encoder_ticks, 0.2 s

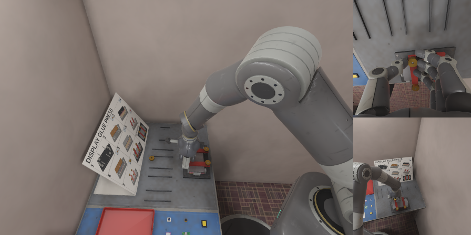R joints -27 45 -26 114 30 35 20, 544 43 71, 0 0 -100, 56 -83 -1, 22, tips 0 -22 176, 30 15 176, 0 23 178, -30 15 176. Torso joints 842. Base. Camera 274 421 810, 49 -53 -70, -72 -70 3
1743,2563,1753,3341,2391,2446,2275,22,0,-22,176,30,15,176,0,23,178,-30,15,176,842,0,0,2048

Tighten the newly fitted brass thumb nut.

1677,2587,1675,3347,2486,2476,2518,7,0,-14,172,30,16,176,0,14,175,-30,14,176,842,0,0,2048
